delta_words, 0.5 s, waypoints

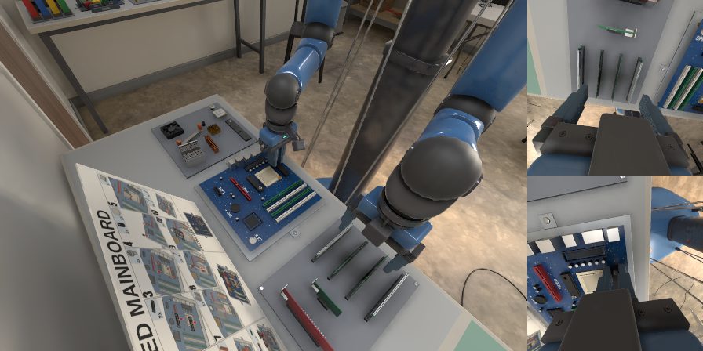R 50 518 472, 0 100 0, 77 0 64, 15. L 211 430 179, 0 100 0, -62 0 78, 94. Base. Camera 556, 2 78 62, 100 -3 0

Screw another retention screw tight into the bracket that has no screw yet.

R right 1 away 1 ccw 63 L right 0 tipaway 0 B499500500
